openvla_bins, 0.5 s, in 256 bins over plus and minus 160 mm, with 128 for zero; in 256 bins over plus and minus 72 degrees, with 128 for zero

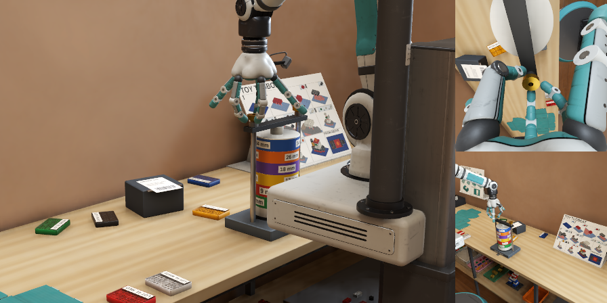R 61 -85 1765, 0 97 24, -30 23 -93, 38, tips 0 -27 146, 110 -35 132, 15 21 146, -16 22 146, -112 -37 129. Base. Camera 646, 0 -97 -25

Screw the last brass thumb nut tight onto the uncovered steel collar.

128 128 128 128 68 113 61 128 128 128 128 128 128 128 128 128 128 128 128 128 128 128 128 128 128
